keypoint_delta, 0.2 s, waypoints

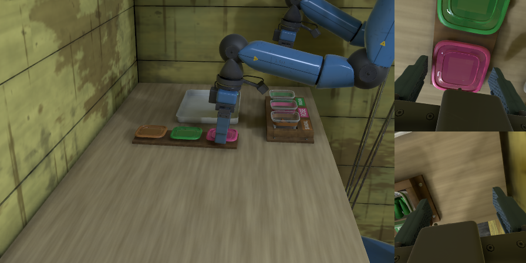R 280 413 1605, -17 99 5, 20 -1 98, 94. L 65 488 1199, -12 99 2, 14 0 99, 94. Base. Camera 520, 0 38 93, 100 1 0

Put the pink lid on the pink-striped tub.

R500500500499500500502500500 L500503500499501486501501514 B500500500
